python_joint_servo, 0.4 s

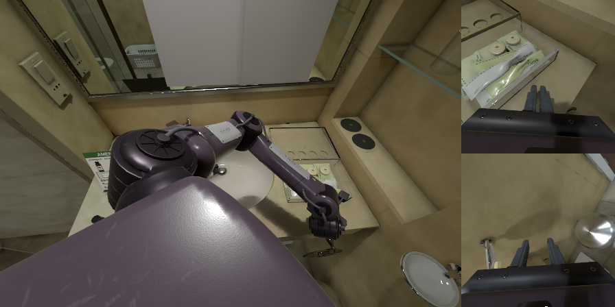R joints -46 37 -38 132 66 -23 -92, 297 -257 887, 77 -28 -58, -61 -4 -79, 36. L joints 60 26 -97 95 -42 -71 -39, 527 63 853, 69 14 -71, 17 -99 -3, 6. Torso joints 791. Base. Head 57 52. Camera 94 62 1495, 33 52 -79, 84 -55 0
right.servo_j([-0.810, 0.647, -0.670, 2.312, 1.156, -0.407, -1.612])
right.gripper.move(0.036)
left.servo_j([1.042, 0.455, -1.692, 1.660, -0.736, -1.234, -0.680])
left.gripper.move(0.006)
torso.move(0.791)
base.move(0.000, 0.000, 0.000)
head.move(0.993, 0.909)

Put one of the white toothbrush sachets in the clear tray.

right.servo_j([-0.811, 0.647, -0.670, 2.312, 1.156, -0.406, -1.611])
left.servo_j([0.996, 0.369, -1.755, 1.538, -0.618, -1.336, -0.613])
left.gripper.move(0.008)
